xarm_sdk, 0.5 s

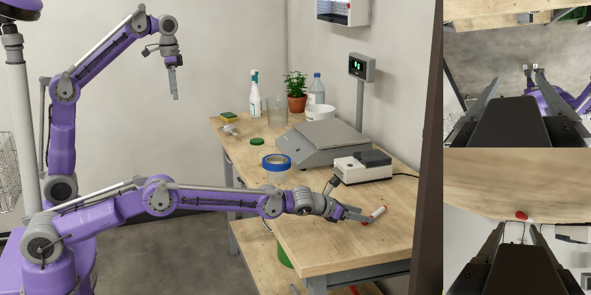R 919 -201 40, 90 10 -42, -11 99 1, 56. L 398 226 395, 0 0 -100, 0 -100 0, 80. Camera 277 -1376 799, 16 92 -36, 98 -20 -7
right.set_servo_cartesian([918.9, -201.3, 40.3, 179.3, 64.9, -174.3])
right.set_gripper_position(595)
left.set_servo_cartesian([398.2, 226.5, 395.4, 180.0, -0.1, 0.0])
left.set_gripper_position(850)

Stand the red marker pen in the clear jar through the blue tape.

right.set_servo_cartesian([932.6, -191.9, 14.0, 180.1, 65.2, -173.5])
right.set_gripper_position(489)
left.set_servo_cartesian([398.5, 226.4, 395.4, 180.0, -0.1, 0.0])
